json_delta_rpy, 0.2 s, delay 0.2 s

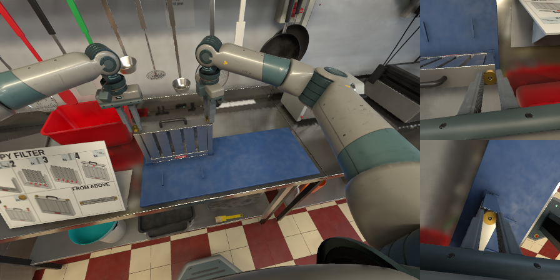R 650 -119 242, 0 0 -100, -97 -26 -1, 25. L 652 178 241, -1 0 -100, -6 100 0, 25. Base. Head -12 49. Camera 135 -16 704, 64 -13 -76, -20 -98 0

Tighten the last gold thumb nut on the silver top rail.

{"right": {"position": {"x": -0.4, "y": 0.1, "z": 0.2}, "rotation": {"roll": -0.1, "pitch": 0.0, "yaw": 0.2}, "grip": 0.34}, "left": {"position": {"x": -0.1, "y": 0.4, "z": 0.0}, "grip": 0.34}}
